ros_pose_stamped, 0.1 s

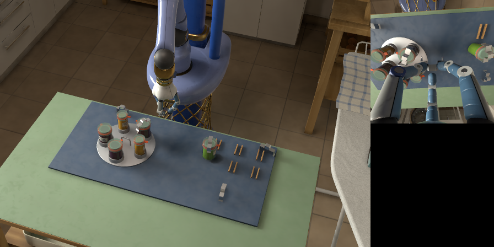R 419 80 194, 0 0 -100, 55 84 0, 21, tips 0 -20 146, 18 10 146, -12 7 144. Base. Camera 1719 542 1537, -67 -20 -72, -31 95 3
pose: {position: {x: 0.4186, y: 0.0796, z: 0.1944}, orientation: {x: -0.284, y: -0.959, z: -0.002, w: 0.002}}
gripper: {position: 0.0207}
thumb: {thumb_x: 0.0000, thumb_y: -0.0199, thumb_z: 0.1459}
index: {index_x: 0.0183, index_y: 0.0101, index_z: 0.1462}
middle: {middle_x: -0.0122, middle_y: 0.0073, middle_z: 0.1439}
base: {forward: 0.0000, left: 0.0000, turn_left: 0.000}

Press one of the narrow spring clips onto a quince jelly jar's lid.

pose: {position: {x: 0.4180, y: 0.0478, z: 0.1910}, orientation: {x: -0.360, y: -0.933, z: -0.003, w: 0.001}}
gripper: {position: 0.0057}
thumb: {thumb_x: 0.0000, thumb_y: -0.0173, thumb_z: 0.1451}
index: {index_x: 0.0145, index_y: 0.0057, index_z: 0.1442}
middle: {middle_x: -0.0127, middle_y: 0.0074, middle_z: 0.1443}
base: {forward: 0.0000, left: -0.0001, turn_left: 0.000}
